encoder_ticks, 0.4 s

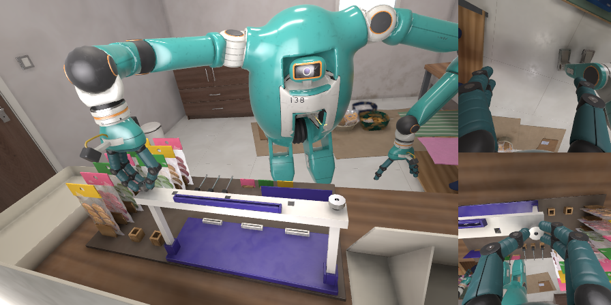R joints 88 79 -69 71 97 -94 121, 525 -458 1022, 0 -1 -100, -31 -95 1, 13, tips 0 -16 145, 12 15 146, -12 15 146. L joints 26 75 -92 116 -161 42 -7, 117 364 589, 0 0 -100, -1 -100 0, 126, tips 0 75 145, 12 -74 147, -12 -74 147. Torso joints 474. Base. Camera 909 -218 1298, -85 -10 -52, -1 98 -18
3046,2941,1258,2860,3153,983,3424,13,0,-16,145,12,15,146,-12,15,146,2340,2902,1005,3366,215,2524,1972,126,0,75,145,12,-74,147,-12,-74,147,474,0,0,2048

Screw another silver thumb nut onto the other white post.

3062,2944,1236,2860,3162,990,3871,0,0,0,138,12,3,142,-12,1,141,2340,2903,1006,3367,214,2525,1972,126,0,75,145,12,-74,147,-12,-74,147,474,0,0,2048
